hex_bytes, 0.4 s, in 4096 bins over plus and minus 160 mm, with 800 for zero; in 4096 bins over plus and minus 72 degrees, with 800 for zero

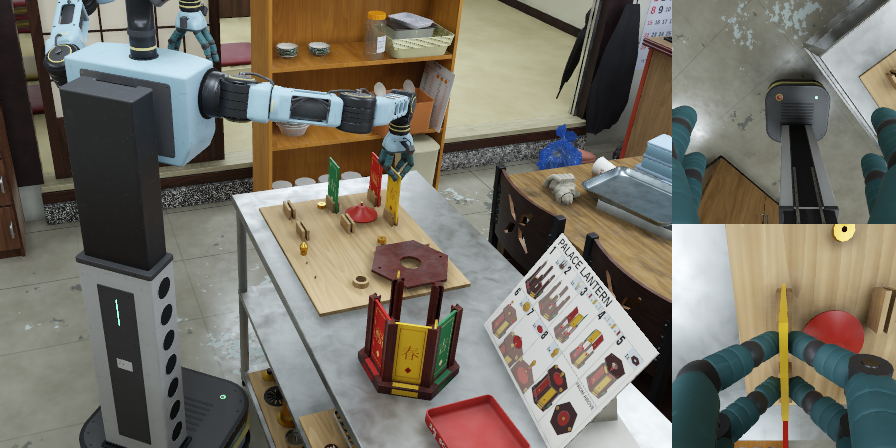R 216 951 1879, 0 100 1, -94 0 -35, 0, tips 19 -8 130, 19 8 130, -19 8 130, -19 -7 130. L -385 684 2052, 0 100 0, 94 0 -33, 112, tips 19 66 131, 19 -66 131, -19 -66 131, -19 66 131. Base. Camera 1126, 2 52 86, 100 -5 0

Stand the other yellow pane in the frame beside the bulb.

8948313268027FD7D2FF9800800800800800800800800800800800800800800800800800800000800800800800800800800800800800800800800800800
